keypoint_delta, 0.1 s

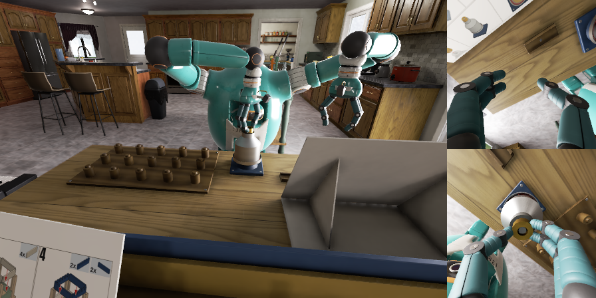R 96 258 759, -1 100 -1, -74 -1 -68, 25, tips 0 -21 145, 12 22 147, -12 20 146. L 378 218 676, 0 100 -1, -76 0 65, 52, tips 0 35 146, 12 -34 147, -12 -34 147. Base. Camera 423, 0 42 91, 100 0 0

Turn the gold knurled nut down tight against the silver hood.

R500499499496500477505500522t500522491i500481493m500482494 L500500500497500503504500497t500500500i500500500m500500500 B500500500
